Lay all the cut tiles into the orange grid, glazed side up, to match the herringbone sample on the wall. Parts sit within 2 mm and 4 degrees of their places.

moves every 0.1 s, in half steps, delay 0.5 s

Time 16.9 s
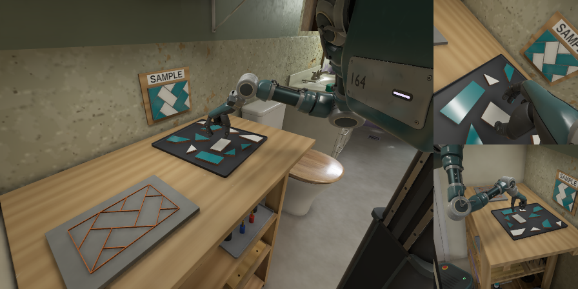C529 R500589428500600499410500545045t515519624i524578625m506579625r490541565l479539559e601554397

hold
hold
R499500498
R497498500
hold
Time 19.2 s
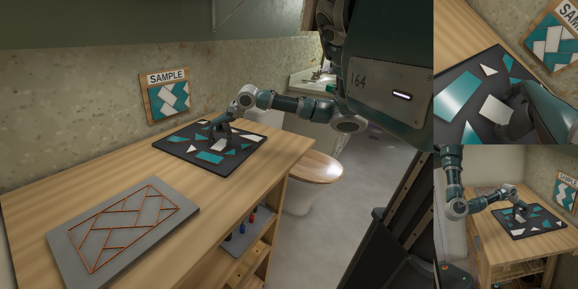C529 R501599432500600499413500549055t515512624i524582626m506582625r490540566l479539560e600556393

R500504500
R500504500
R499504498
R500504497
R500504497
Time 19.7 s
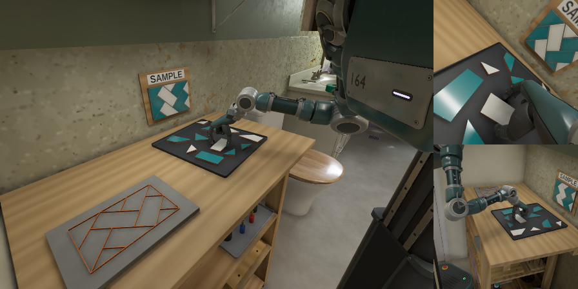C529 R501601431500600499413500549055t515512624i524582626m506582625r490540566l479539560e600557393

R500504497
R499500498
hold
hold
R500500497i500501500
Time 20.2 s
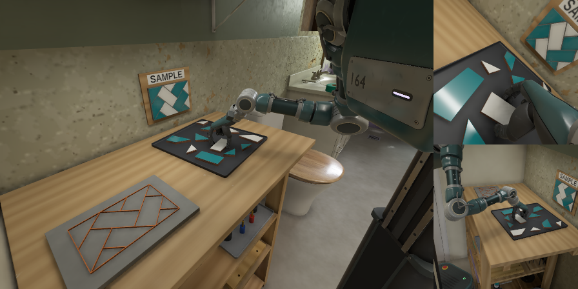C529 R501602432500600499413500549055t515512624i524582626m506582625r490540566l479539560e600557392

hold
hold
R502498499t500502500i500499500m500499501
R502496499501500502500t500505500i500495500m500495501
R500496497m500495500
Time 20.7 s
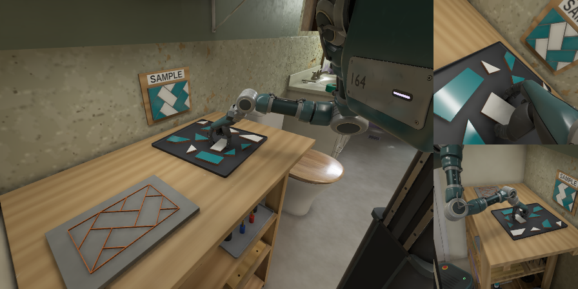C529 R501602431500600499413500549055t515512624i523582626m506582625r490540566l479539560e600557392

Rt500505500i500495500m500495500
Rt500504500i500495500m500494500
Rt501500500i500499500m500499500
Rt501505499i500498499m500498499r500500499l500500499
Rt501510498i500497499m500497498r500500497l500500497
R499492498t500513498i500495499m500495498l501500497
R499484498t500511499m500495499r500500497
